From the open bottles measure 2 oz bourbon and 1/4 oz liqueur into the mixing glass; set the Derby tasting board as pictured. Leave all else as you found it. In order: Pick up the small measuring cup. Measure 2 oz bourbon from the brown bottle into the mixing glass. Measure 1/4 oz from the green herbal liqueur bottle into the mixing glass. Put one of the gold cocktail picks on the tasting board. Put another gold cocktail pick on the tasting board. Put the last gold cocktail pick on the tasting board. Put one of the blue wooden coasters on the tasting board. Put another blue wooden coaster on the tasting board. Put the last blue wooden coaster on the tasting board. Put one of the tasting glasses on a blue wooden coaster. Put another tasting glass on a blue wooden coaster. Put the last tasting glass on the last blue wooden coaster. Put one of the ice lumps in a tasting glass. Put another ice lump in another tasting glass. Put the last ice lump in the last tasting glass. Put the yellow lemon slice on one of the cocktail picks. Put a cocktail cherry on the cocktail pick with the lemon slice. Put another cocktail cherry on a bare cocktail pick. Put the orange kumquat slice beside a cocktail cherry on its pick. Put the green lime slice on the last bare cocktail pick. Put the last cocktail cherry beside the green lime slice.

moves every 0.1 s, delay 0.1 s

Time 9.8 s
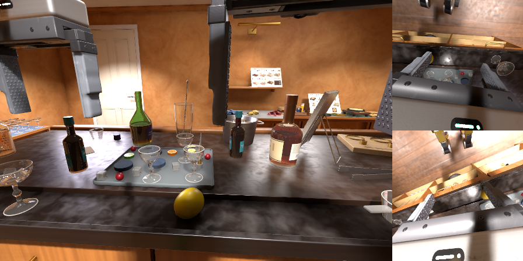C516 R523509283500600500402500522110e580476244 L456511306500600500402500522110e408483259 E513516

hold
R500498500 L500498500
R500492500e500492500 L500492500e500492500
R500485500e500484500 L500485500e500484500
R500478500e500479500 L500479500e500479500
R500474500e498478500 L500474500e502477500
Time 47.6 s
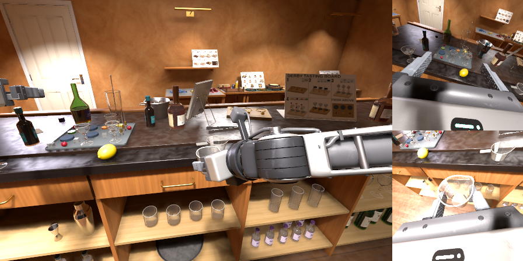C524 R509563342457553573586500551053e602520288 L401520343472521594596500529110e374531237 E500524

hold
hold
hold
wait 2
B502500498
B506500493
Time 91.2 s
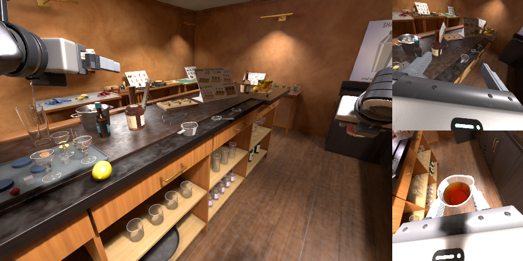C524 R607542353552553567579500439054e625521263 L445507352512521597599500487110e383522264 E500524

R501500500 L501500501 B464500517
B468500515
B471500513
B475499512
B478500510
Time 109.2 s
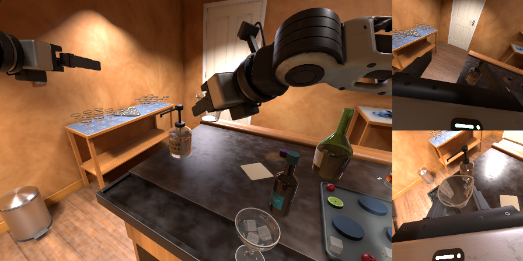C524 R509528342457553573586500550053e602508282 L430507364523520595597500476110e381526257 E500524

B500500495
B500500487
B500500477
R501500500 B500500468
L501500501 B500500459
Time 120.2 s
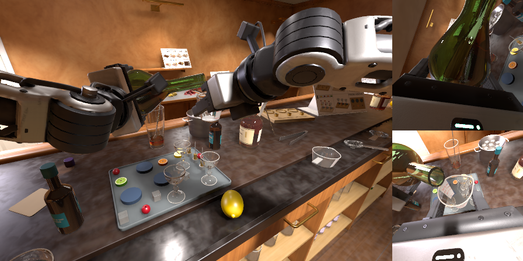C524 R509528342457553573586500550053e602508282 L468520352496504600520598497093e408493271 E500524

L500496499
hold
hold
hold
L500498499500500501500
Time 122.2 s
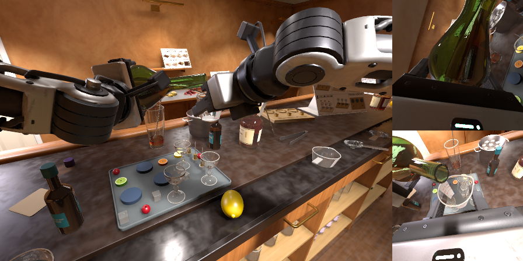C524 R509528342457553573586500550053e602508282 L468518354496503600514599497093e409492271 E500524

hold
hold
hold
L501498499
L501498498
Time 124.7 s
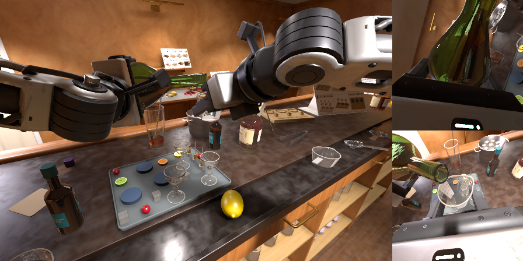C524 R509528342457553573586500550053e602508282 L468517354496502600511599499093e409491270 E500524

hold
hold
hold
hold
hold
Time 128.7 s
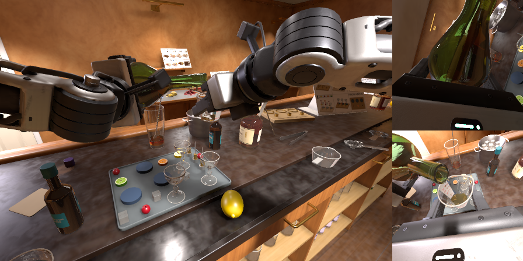C524 R509528342457553573586500550053e602508282 L468517354496502600511599499093e409491270 E500524

hold
hold
hold
hold
hold
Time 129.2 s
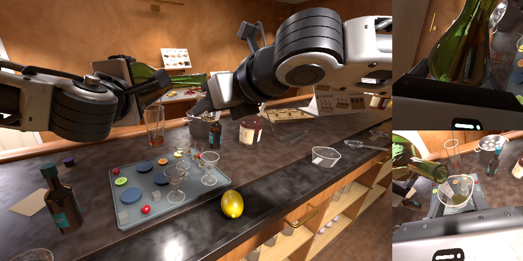C524 R509528342457553573586500550053e602508282 L468517354496502600511599499093e409491270 E500524

L500497499500500501500
L500496499
hold
hold
hold
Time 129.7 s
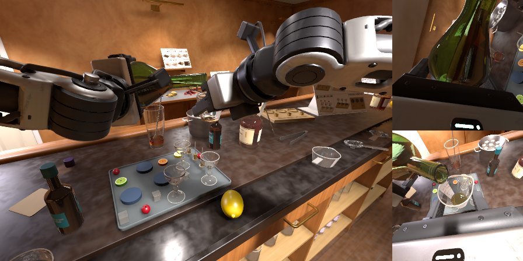C524 R509528342457553573586500550053e602508282 L468516354496502600510599498093e409490270 E500524

hold
hold
hold
hold
hold
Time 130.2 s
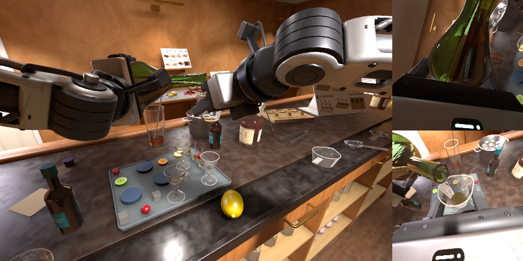C524 R509528342457553573586500550053e602508282 L468516354496502600510599498093e409490270 E500524

hold
hold
hold
hold
hold
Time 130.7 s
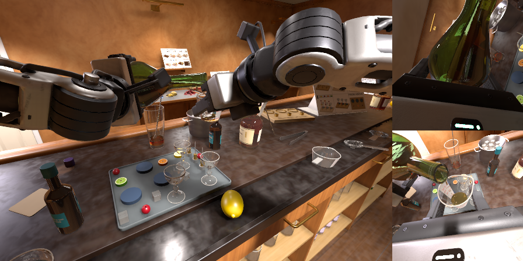C524 R509528342457553573586500550053e602508282 L468516354496502600510599498093e409490270 E500524

hold
hold
hold
hold
hold
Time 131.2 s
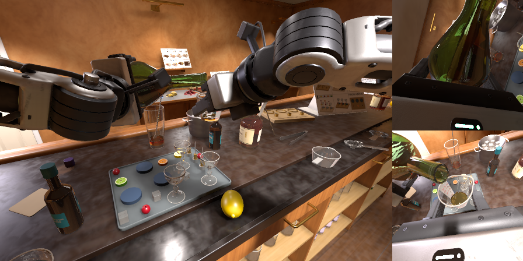C524 R509528342457553573586500550053e602508282 L468516354496502600510599498093e409490270 E500524

hold
hold
hold
hold
hold
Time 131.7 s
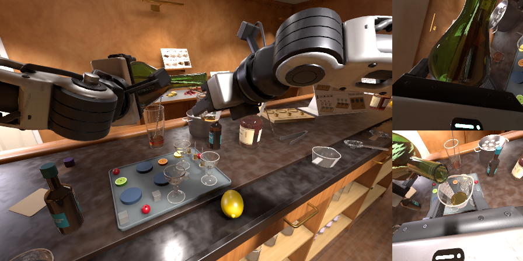C524 R509528342457553573586500550053e602508282 L468516354496502600510599498093e409490270 E500524

L501498499
L501502499500500498500
L501505499499500495500
hold
hold
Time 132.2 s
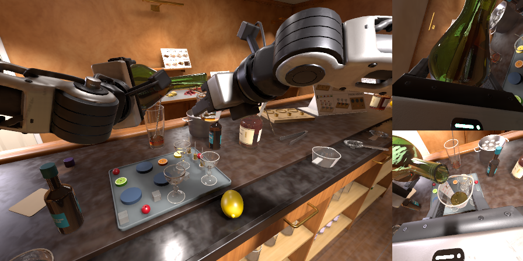C524 R509528342457553573586500550053e602508282 L468518354496503600515599497093e409491271 E500524

L500498499
hold
hold
hold
hold
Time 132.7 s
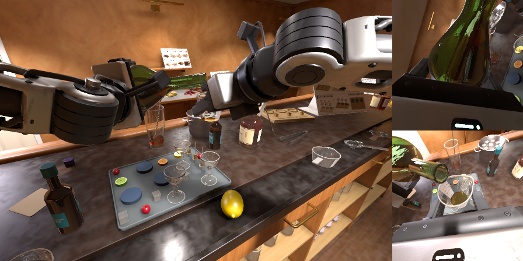C524 R509528342457553573586500550053e602508282 L468518354496503600515599497093e409492271 E500524

hold
hold
hold
hold
hold
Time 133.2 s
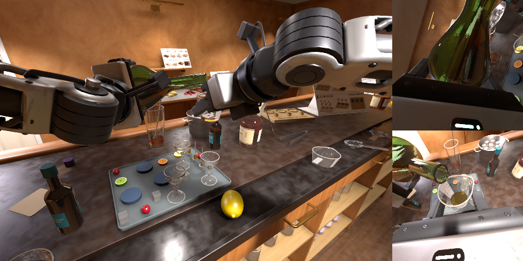C524 R509528342457553573586500550053e602508282 L468518354496503600515599497093e409492271 E500524

hold
hold
hold
hold
hold
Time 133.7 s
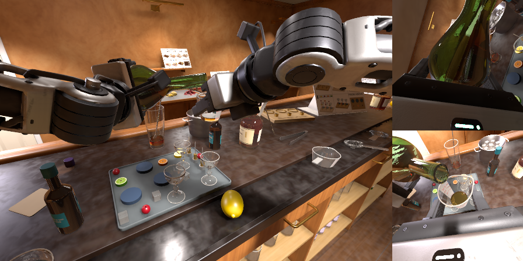C524 R509528342457553573586500550053e602508282 L468518354496503600515599497093e409492271 E500524

hold
L502508499499500493500
L504518498498500486500
L506524498497500482500
L507521499497500481500
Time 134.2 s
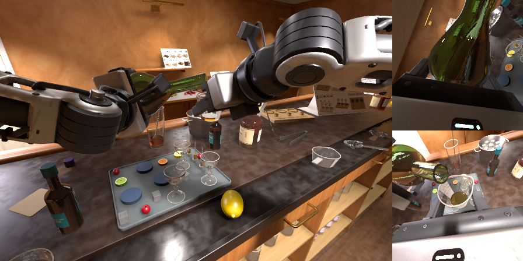C524 R509528342457553573586500550053e602508282 L469524354497506600528596495093e409494273 E500524

L507516499497500481500
L504510502497500482500
L493505511496501482500
L480502520496502483500
L470500526496503483500
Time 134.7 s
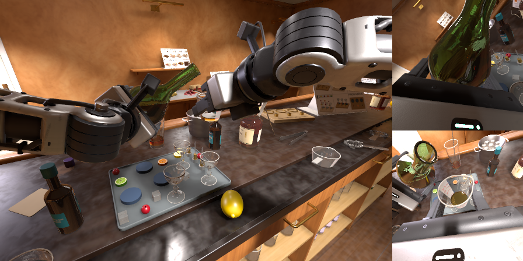C524 R509528342457553573586500550053e602508282 L469531357501513599559580489093e406502278 E500524

L467499529495503482500
L467497530495503482500
L468497529496504483500
L468497529496504483500
L467498529495503482500
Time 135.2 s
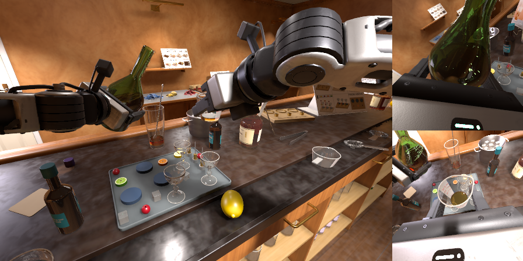C524 R509528342457553573586500550053e602508282 L452532373512520597581555479093e393512272 E500524

L468497529495503482500e497503498
L468497529495503482500e501498501
L469496529496503483500e506492504
L470498528496504483500e515481508
L470504528496503483500e526474514
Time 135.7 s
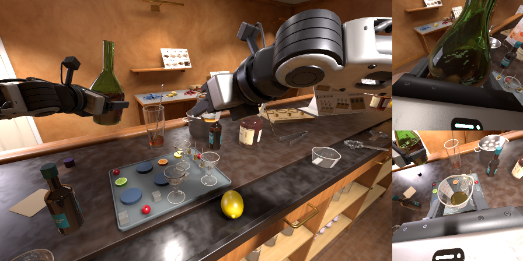C524 R509529342457553573586500550053e602508282 L435534390525523594593523470093e392514271 E500524

L469509527498502484500
L479526519497502488500
L487542511498501492500e493540513
L495550504
L497551500
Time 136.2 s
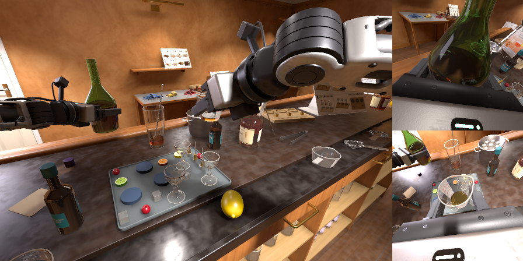C524 R509528342457553573586500550053e602508282 L423549400533522592594500466093e399516280 E500524

L502550498
L501549498
L501540498
L501529499
L502516499
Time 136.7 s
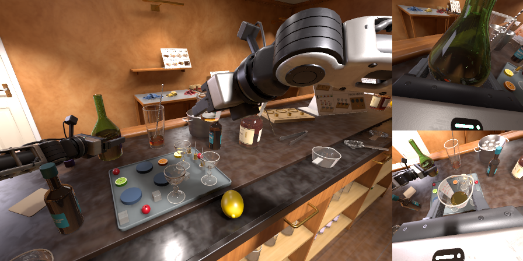C524 R509528342457553573586500550053e602508282 L422576400533521592594501466093e396541281 E500524

L502508499
L502501499
hold
hold
hold
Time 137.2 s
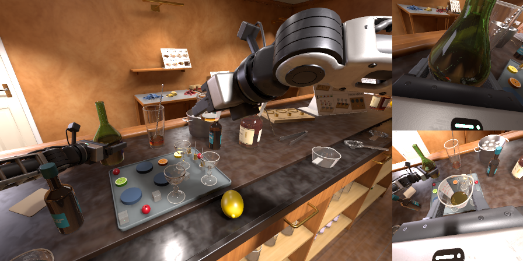C524 R509528342457553573586500550053e602508282 L423580401533521592594501466093e397545282 E500524

L500497499
hold
hold
hold
L500497499500500500500
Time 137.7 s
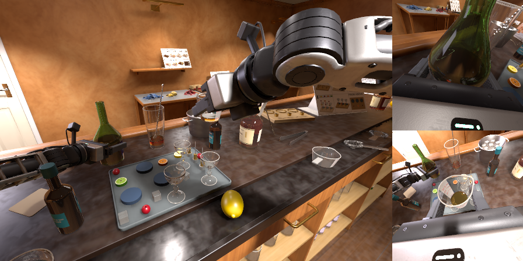C524 R509528342457553573586500550053e602508282 L423580401533521592594500466093e397545282 E500524

hold
hold
hold
R514499499500505500500 L501499499501501499516
R528499500500510500500 L501500498
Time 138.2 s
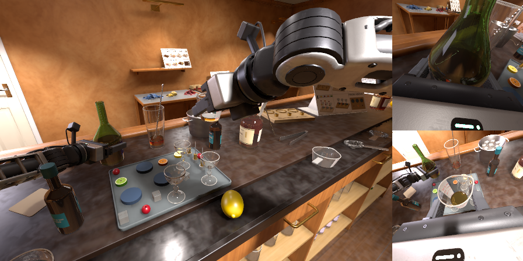C524 R510528342458553574587500550053e602508282 L423580401534521592594500466095e397545282 E500524

R540500501500514500500 L501505497
R545501502500517500500 L500503497
R548500502500518500500 L496500489
R548499500500518500500 L491495478
R548499500500518500500e515501483 L488492469
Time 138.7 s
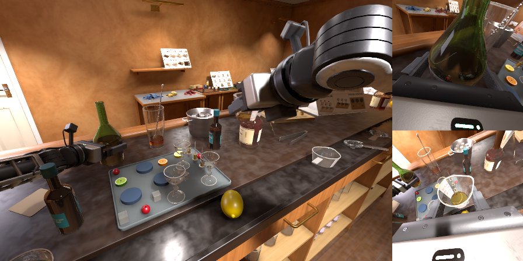C524 R532528343480553583597500524053e610510275 L422579397534520592594500465109e395546280 E500524

R548500500500518499500 L487488466
R548500500500518499500 L487480465
R547500500499517500500 L487470466
R539500500499514500500 L490465472
R531500500500511500500 L493463479
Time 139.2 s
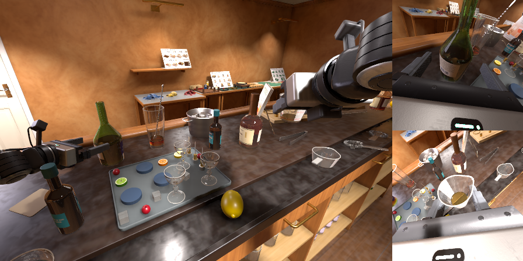C524 R557528343506553584600500492053e618512267 L415568380534520592594500465109e382541263 E500524

R520500501500508500500 L496461487
R509500500 L498458494
R502499500 L499457499e506461496
L499462500e507467497
L499467500e505478497
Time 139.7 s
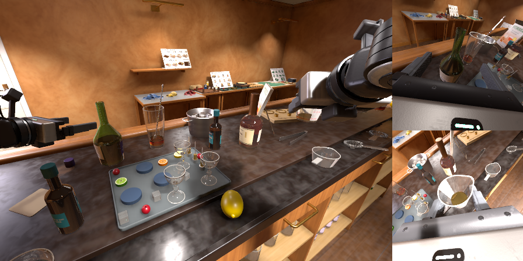C524 R564528343514553584599500483053e620513265 L414547375534520592594500465109e381522255 E500524

R499500500 L500470500e504484497
L500471500e503488497
L502467499e502490496
L503464498e503488496
L505468496499498500500e503487495
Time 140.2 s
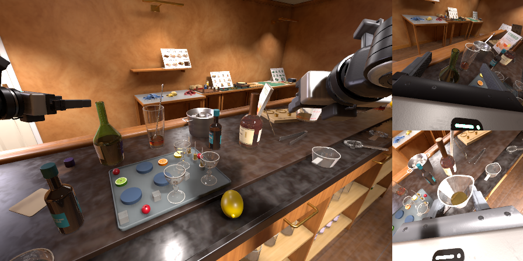C524 R564528343514553584599500483053e620513265 L414530374534520592594500465109e383513253 E500524

L509479493499497500500e502491494
L513487491e500495493
L514491491500498499500e499497494
L514490491500497500500e499497494
L514492489500497500500e500497494
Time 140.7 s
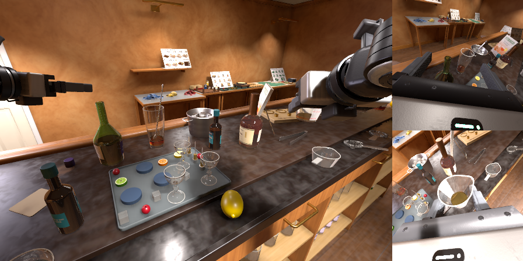C524 R564528343514553584599500483053e620513265 L420520370531521593595500468109e383509250 E500524

L517497488500497500500e499500496
L519501487500496500500e496508498
L520502486500496499500e494514500
L521503485500495499500e494516502
L529504480500494500500e496515506
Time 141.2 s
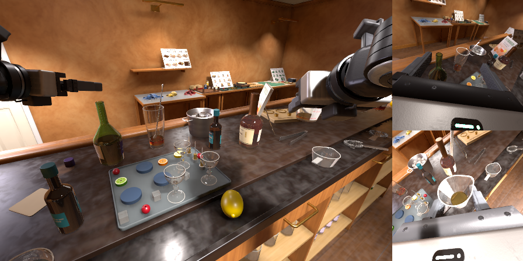C524 R564528343514553583599500483053e620513265 L430519363525521595597499475109e382511248 E500524

L536505475500493500500e499511510
L533504475501493500500e502506512
L526503480501495500500
L515503489500497500500
hold
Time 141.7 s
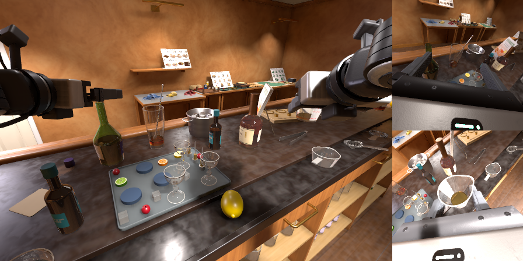C524 R564528343514553584599500483053e620513265 L445521352514520597599500486109e381516253 E500524

hold
hold
hold
hold
L500500501
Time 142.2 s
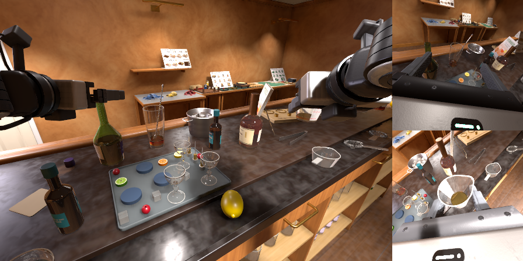C524 R564528343514553584599500483053e620513265 L446522352513521597599500486109e382515254 E500524

hold
L500500501
hold
hold
hold
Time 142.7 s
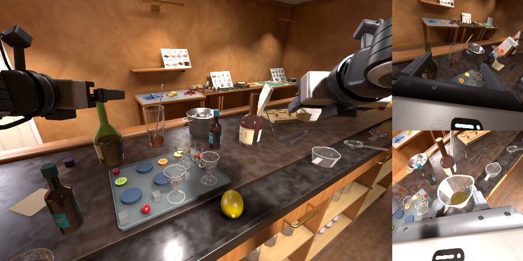C524 R564528343514553584599500483053e620513265 L445522352513521597599500486109e382515254 E500524

B500500502
B500500507
B500500515
B500500524
R499500500 L499501500 B500500532
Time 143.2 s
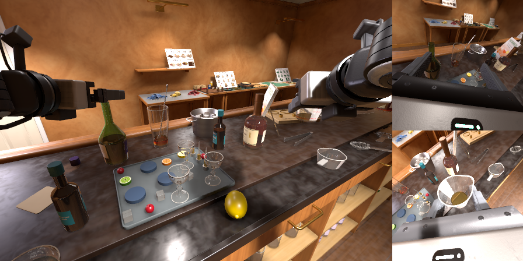C524 R564528343514553584599500483053e620513264 L446522352513521597599500486109e382515255 E500524

B500500539
L499500500 B500500546
R499500500 B500500553
L499499499 B500500559
L499500499 B500500565
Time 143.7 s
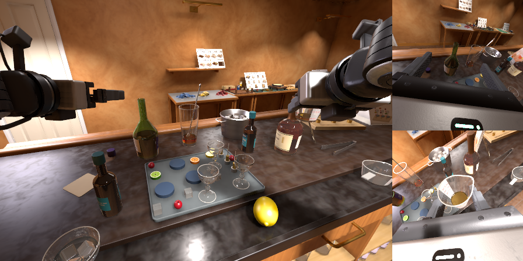C524 R564528343514553583599500483053e621513263 L445522352513521597599500486109e383515256 E500524

B500500570
B500500574
R499499500 L499500500 B500500578
B500500581
B500500583
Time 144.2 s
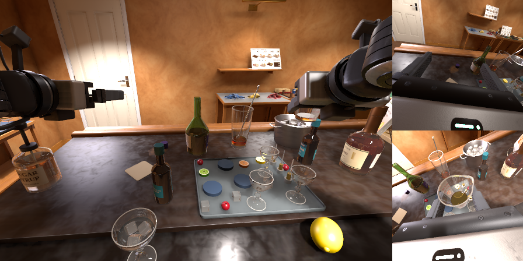C524 R564528343514553583599500483053e621513262 L445522352513521597599500486109e383515257 E500524

R500500500 B500500584
B500500585
B500500584
B500500583
B500500581
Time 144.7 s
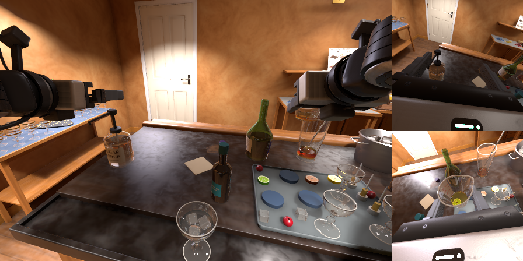C524 R564528343514553583599500483053e621513262 L445522352513521597599500486109e383515257 E500524

B500500578
B500500575
B500500571
B500500566
L501500500 B500500560
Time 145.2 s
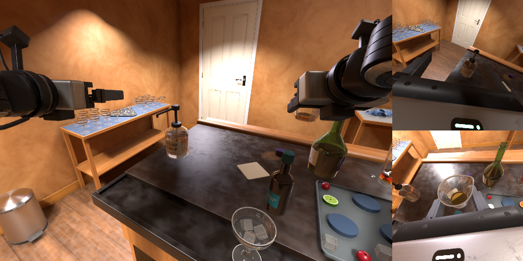C524 R564528343514553583599500483053e621513263 L445522352514521597599500486109e383515256 E500524

B500500554
R501500500 B500500547
B500500540
R501500499 B500500533
L501500501 B500500525
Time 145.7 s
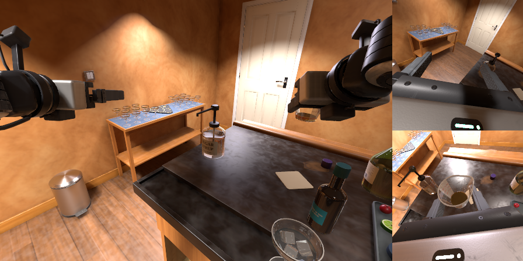C524 R564528343514553583599500483053e620513264 L445522352514521597599500486109e382515255 E500524

B500500517
R502500500 B500500508
L501500500
hold
hold
